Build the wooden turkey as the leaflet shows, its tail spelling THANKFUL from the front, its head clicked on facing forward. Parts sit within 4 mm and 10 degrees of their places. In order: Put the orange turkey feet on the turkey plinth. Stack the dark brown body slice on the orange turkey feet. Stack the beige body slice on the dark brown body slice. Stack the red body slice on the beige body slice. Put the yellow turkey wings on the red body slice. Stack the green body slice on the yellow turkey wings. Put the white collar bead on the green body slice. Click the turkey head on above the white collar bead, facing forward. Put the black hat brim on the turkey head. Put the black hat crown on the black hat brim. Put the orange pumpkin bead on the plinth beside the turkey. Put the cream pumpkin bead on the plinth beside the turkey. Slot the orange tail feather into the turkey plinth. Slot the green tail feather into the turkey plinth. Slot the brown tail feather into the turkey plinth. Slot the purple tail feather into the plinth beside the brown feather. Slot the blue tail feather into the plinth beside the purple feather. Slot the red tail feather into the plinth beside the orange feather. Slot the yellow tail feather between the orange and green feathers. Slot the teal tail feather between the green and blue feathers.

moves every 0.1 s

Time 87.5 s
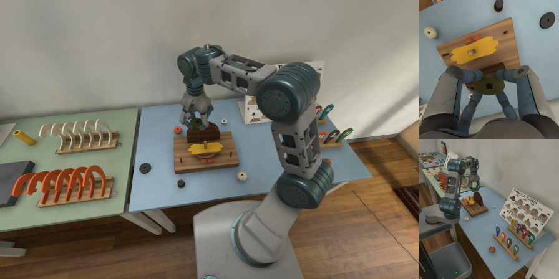C554 R489635369499600500442500582048t500468657i533500657m500535657r465500657e540557321 E493554

R516504468499482499500
R515505469499483500500
R514505471499484500500
R510505478499488500500
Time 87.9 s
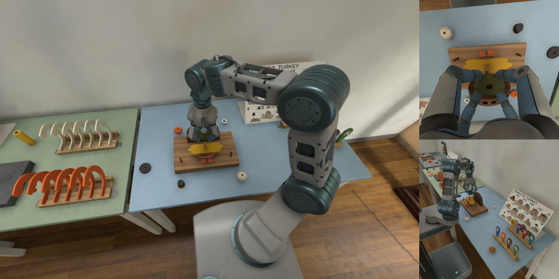C554 R495637356500600500424500565048t500468657i533500657m500535657r465500657e547553311 E493554

R506503487499493500500
R503502494
R501500498500499500500
hold
